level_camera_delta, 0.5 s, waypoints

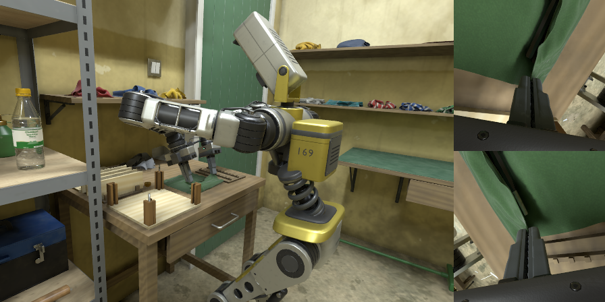R -41 338 1079, 23 92 -31, -59 39 71, 2. L -128 333 945, 37 92 -13, 86 -39 -34, 1. Base. Camera 1182, 1 22 98, 100 -6 0

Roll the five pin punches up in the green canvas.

R496511503493498490499 L494514504493501490499 B500500500
